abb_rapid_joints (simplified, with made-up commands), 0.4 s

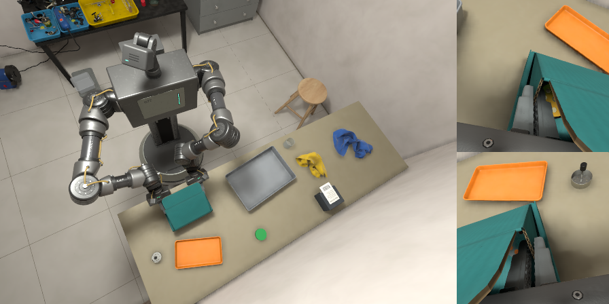R joints 96 25 -114 121 -70 -51 7, 571 -172 137, 71 4 -70, -1 -100 -6, 7. L joints 106 -10 -126 108 -73 -35 39, 560 30 137, 71 4 -70, 11 -99 6, 2. Torso joints 735. Base. Camera 741 -94 1367, -25 26 -93, 42 90 14
T_ROB_R: MoveAbsJ [96.1,25.2,-113.5,121.4,-70.4,-51.4,6.8], v10, fine, tool0;
T_ROB_R: g_MoveTo 6.5;
T_ROB_L: MoveAbsJ [106.1,-9.7,-125.9,108.5,-72.7,-35.4,39.1], v10, fine, tool0;
T_ROB_L: g_MoveTo 2.3;
Set_torso [734.6];
Set_base [0.0,0.0,0.0];

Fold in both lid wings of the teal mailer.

T_ROB_R: MoveAbsJ [98.5,23.7,-115.8,123.7,-71.6,-50.6,11.5], v30, fine, tool0;
T_ROB_R: g_MoveTo 15.3;
T_ROB_L: MoveAbsJ [106.1,-9.4,-125.8,108.6,-72.4,-35.5,38.8], v10, fine, tool0;
T_ROB_L: g_MoveTo 4.0;
Set_base [-0.1,0.0,0.0];
